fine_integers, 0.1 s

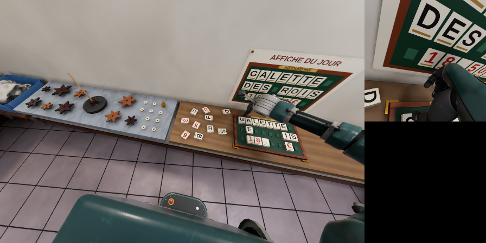R 619 -251 939, 15 9 -98, 89 -45 9, 32, tips 16 14 124, 14 79 125, 6 44 74, -10 40 66, -21 39 59. Base. Camera 123 10 1464, 55 12 -82, 21 -98 0
61896,-25118,93895,26587,16481,2797,3231,1572,1410,12431,1443,7930,12542,645,4351,7420,-956,4027,6571,-2135,3874,5905,0,0,0

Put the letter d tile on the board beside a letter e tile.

62454,-21531,93849,29067,12375,4010,3254,1550,1406,12419,1445,7947,12544,646,4337,7375,-964,4024,6497,-2093,3874,5864,23,-8,4
